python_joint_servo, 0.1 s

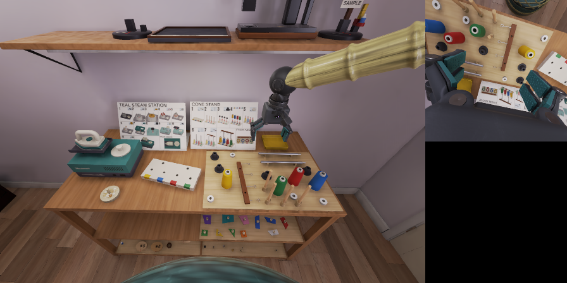R joints 142 34 35 115 -56 -61 51, 659 -187 315, 0 -1 -100, 0 100 -1, 112. Torso joints 706. Base. Camera 134 5 743, 75 5 -66, 6 -100 0
arm.servo_j([2.486, 0.595, 0.615, 2.005, -0.971, -1.056, 0.882])
arm.gripper.move(0.112)
torso.move(0.706)
base.move(0.000, 0.000, 0.000)

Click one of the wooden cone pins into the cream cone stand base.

arm.servo_j([2.493, 0.600, 0.612, 2.011, -0.972, -1.058, 0.881])
